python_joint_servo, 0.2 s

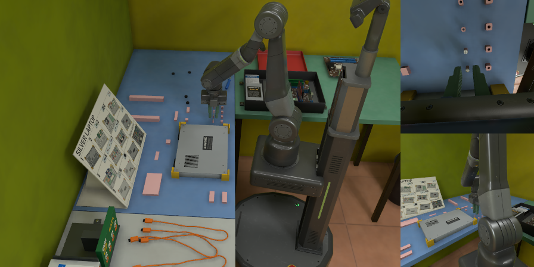R joints 6 21 114 0 45 -107, 378 -101 39, 0 0 -100, -98 -18 0, 18. Torso joints 373. Base. Camera 95 1314 1151, 18 -74 -65, -97 -24 0
arm.servo_j([0.112, 0.368, 1.989, 0.005, 0.785, -1.865])
arm.gripper.move(0.018)
torso.move(0.373)
base.move(0.000, 0.000, 0.000)

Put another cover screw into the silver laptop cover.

arm.servo_j([0.110, 0.389, 1.998, 0.005, 0.757, -1.863])
